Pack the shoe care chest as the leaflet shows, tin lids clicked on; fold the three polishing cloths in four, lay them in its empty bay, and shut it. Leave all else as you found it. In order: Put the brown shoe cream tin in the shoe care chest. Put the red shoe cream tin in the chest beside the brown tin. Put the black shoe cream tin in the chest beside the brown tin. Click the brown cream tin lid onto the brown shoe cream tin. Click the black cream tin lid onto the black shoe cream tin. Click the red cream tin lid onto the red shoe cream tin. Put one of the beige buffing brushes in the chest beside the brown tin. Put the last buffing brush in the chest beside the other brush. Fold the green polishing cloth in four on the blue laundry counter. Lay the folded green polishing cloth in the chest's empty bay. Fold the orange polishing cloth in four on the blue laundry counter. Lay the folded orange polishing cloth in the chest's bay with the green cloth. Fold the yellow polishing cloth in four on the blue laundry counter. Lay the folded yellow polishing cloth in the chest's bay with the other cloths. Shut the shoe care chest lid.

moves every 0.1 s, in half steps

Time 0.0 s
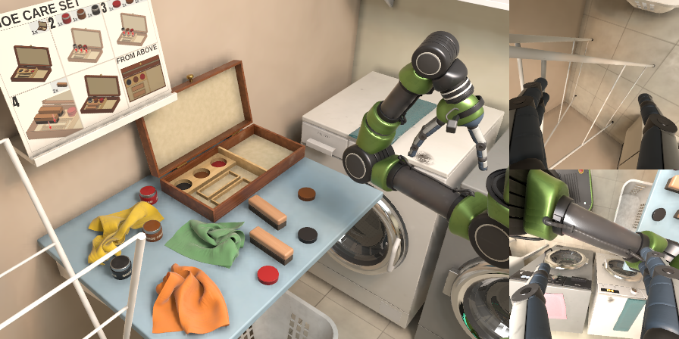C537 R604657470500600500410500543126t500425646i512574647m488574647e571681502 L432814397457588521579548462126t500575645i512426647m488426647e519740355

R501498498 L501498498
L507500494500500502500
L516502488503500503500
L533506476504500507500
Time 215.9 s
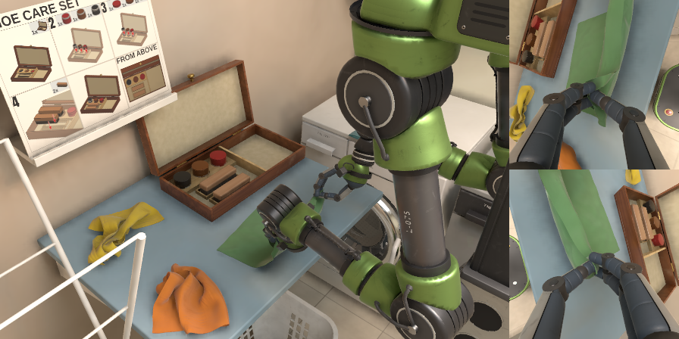C537 R542714510432572510452445568000t500497645i512501646m488502647e643669466 L512716469479573565575554463000t500503644i512494647m488493645e569667375

R458492524479530480500 L473502515482466476500
R458494522479528482500 L473504515484468477500
R460498522479528482500 L475506514485468479500
R460504524480528484500 L473508517485470479500
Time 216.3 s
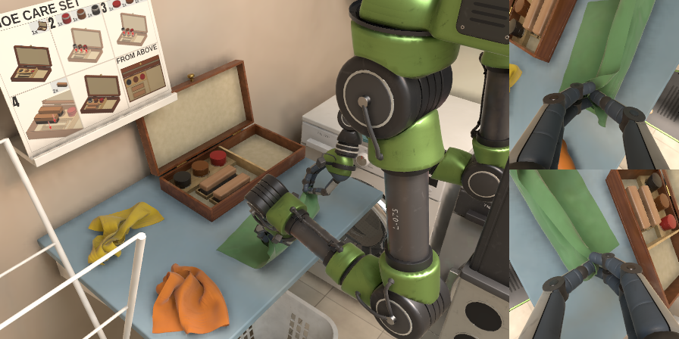C537 R535713514442580512459459581000t500497645i512502646m488502647e633672474 L507717471478582553588540474000t500503644i512494648m488493645e563670382

R460510524482528484500 L474510519485470479500
R458514524482526484500 L470510521485470479500
R458518524482526484500 L470512521485470479500
R458518524482526484500 L468514522485470481500
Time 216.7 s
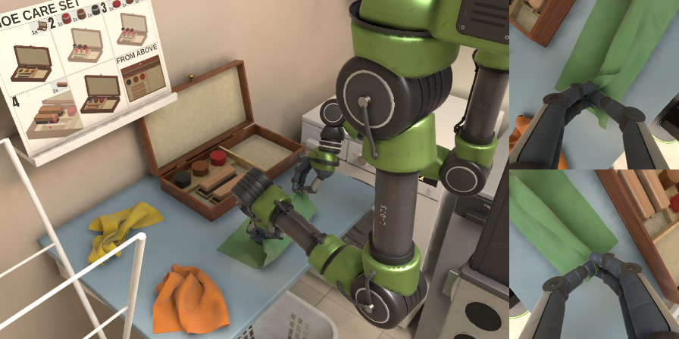C537 R528716518452587511469471591000t500497645i512502646m488502647e623674481 L502720474480589542595527487000t500503644i512493648m488494645e556673389

R458520524482526484500 L468514520487472480500
R458520524482526484500 L468514520487472480500t500472481
R458520524482526486500 L470512520487472480500
R460520524482524486500 L472512521485472481500
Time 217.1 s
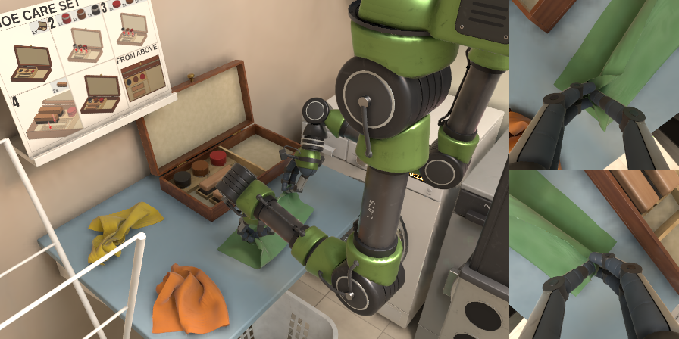C537 R521720522462592508481484597000t500497645i512502646m488502647e613673487 L497722478485593532599516502000t500502644i512493648m488494645e549674397

R464518523484522485500 L472512519485472481500
R466520522485520487500 L474514519488474482500
R470520520487520489500 L475516516490478486500
R475524516489518490500 L480518513491482488500
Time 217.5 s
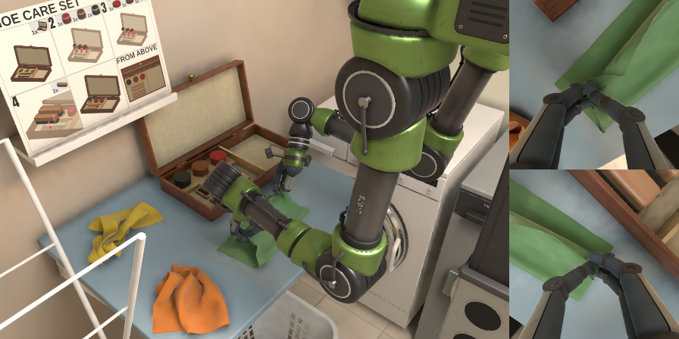C537 R515723526470595504492493599000t500497645i512502646m488502647e604672493 L492725481490597523599506515000t500502644i512493648m488494645e542674404

R480524513492514492500 L484518510493486489500
R484526510492510494500 L487520507494488491500
R484524510495510495500 L487520507494488493500
R486524510495508495500 L489518507495490495500
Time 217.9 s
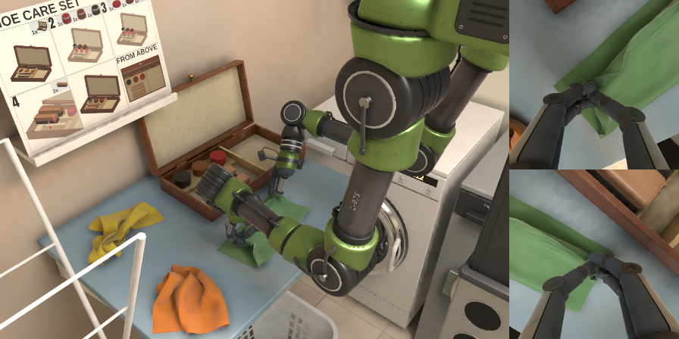C537 R512728528474596502498498600000t500497645i512502646m488502647e599671496 L490729482494598519598502522000t500502644i512493648m488494645e539673407

R488520509495508497500 L489516507497492495500
R491516506495506497500 L493512506497494497500
R495510503 L495508503
R498506500 L498504500500496498500
